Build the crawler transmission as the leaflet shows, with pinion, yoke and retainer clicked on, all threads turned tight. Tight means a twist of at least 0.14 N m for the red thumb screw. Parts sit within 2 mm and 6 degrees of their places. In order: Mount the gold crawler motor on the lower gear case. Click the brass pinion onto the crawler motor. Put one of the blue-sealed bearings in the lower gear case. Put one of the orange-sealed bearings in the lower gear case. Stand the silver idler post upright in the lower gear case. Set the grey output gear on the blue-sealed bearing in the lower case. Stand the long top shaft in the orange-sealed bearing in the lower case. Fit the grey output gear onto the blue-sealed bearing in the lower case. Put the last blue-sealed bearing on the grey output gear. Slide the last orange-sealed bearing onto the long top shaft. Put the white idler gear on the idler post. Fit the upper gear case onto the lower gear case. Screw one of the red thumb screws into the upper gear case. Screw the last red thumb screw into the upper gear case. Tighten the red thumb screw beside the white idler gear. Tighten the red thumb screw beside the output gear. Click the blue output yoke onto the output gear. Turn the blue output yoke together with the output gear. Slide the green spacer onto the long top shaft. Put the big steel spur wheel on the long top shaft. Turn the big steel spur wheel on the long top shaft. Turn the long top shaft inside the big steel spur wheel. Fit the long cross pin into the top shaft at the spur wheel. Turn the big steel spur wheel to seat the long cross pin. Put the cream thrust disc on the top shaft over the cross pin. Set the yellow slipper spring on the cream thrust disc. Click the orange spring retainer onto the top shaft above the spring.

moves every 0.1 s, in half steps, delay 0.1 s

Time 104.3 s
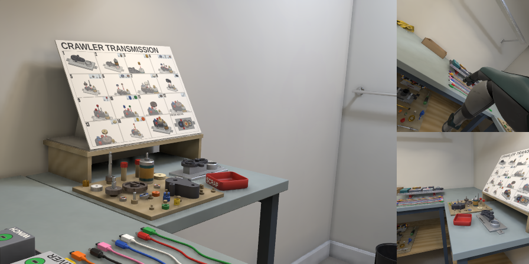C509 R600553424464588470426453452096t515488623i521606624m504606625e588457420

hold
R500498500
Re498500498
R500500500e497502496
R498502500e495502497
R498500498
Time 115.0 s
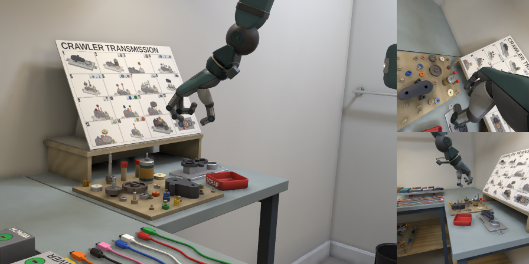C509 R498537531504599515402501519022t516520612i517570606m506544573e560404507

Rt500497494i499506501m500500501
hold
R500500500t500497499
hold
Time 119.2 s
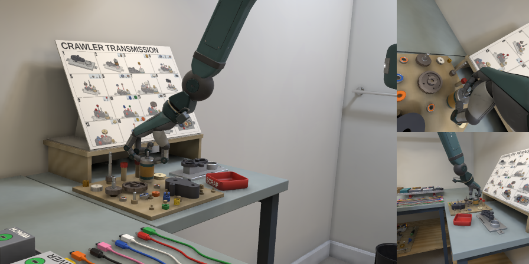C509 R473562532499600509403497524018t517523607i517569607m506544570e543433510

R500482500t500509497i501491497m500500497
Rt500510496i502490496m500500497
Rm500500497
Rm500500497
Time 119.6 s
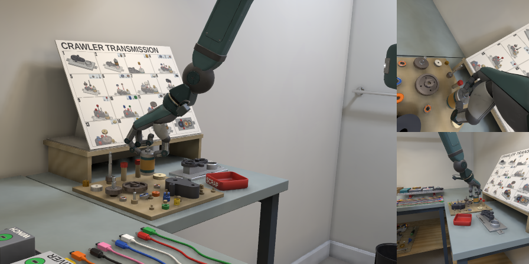C509 R473559532499600509403497524018t517523607i517569608m506544566e544431510

R503496501
R509482509500502500500m500501498
R518468520500504500500
R537466544500510500500
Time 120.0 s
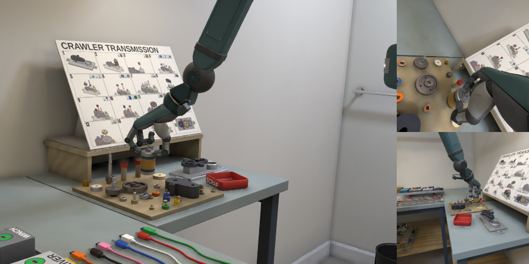C509 R474557533499600509403497525018t517523607i518569608m506544563e545428510

R553474565500516500500
R562484578500518500500
R568492584500520500500
R570496585500520500500
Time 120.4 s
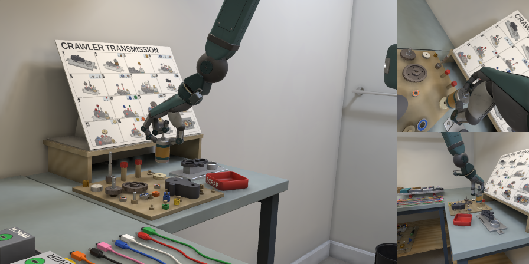C509 R485552546499600509406496535019t517523607i518569608m506545563e551422518

R573498586500520500500
R571498587500520500500
R570498587500522500500
R569502581500520500500
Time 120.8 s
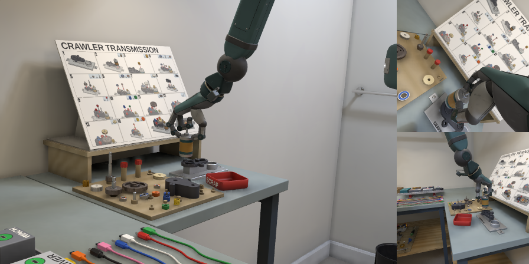C509 R499552563500600509413496549019t517523607i518569608m506545563e558421527

R562504573500518500500
R549506558500514500500
R534508543500510500500
R521510527
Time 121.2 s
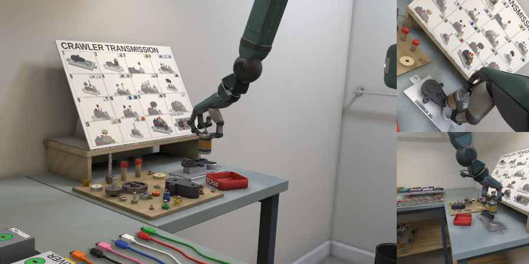C509 R510553576501600508419496559019t517523607i518569608m506545563e563422534

R512510514502502499500
R506506506
hold
hold
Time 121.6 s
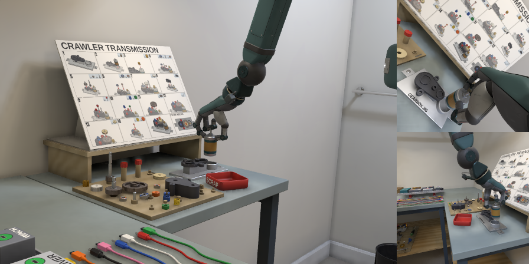C509 R512555579502600509420496560019t517523607i518569608m506545563e563423535

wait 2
R502506499
R502512499
R502516499
R500516500
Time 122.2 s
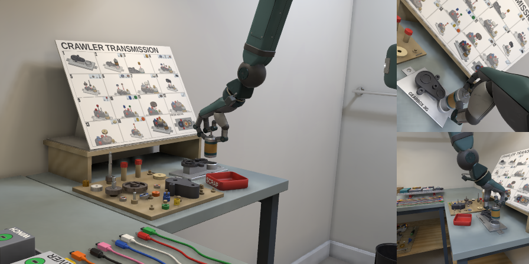C509 R513557579502600509420496560019t517523607i518569608m506545563e563425536

R502516499
R502514499
R500512500
R500512500
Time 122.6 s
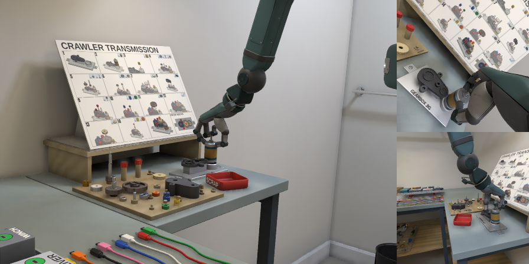C509 R513560579502600509420496560019t517523607i518569608m506545563e562428537

R500508500
hold
hold
hold
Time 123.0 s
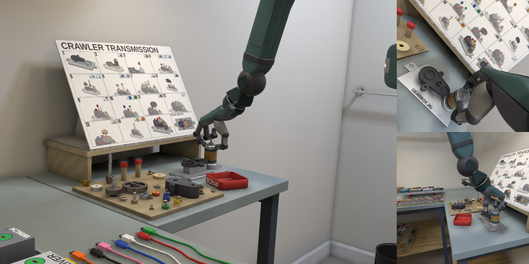C509 R513562579502600509420496560019t517523607i518569608m506545563e561429537

R501506502500502500500
R502512504
R500512504
R500508504
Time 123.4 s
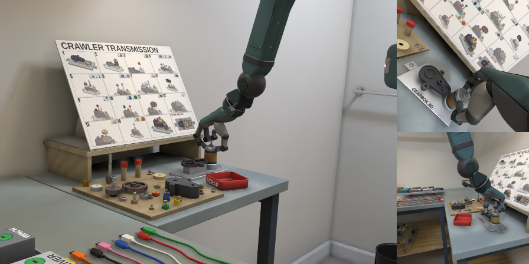C509 R513564579502600508421496561019t517523607i518569608m506545563e561431538

hold
R501502502
hold
hold
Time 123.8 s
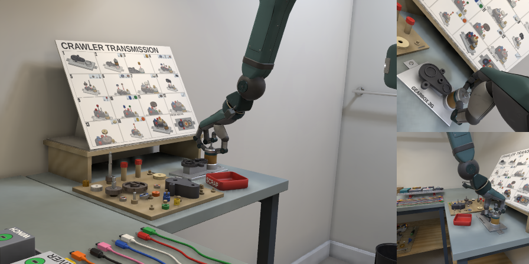C509 R513565579502600509421496561019t517523607i518569608m506545563e561431538

Rt500508497i501492497
Rt500503499i500497499
Rt500499500i500501500
Rt500496500i500503500
Rt500495501i500504500
Rt500497500
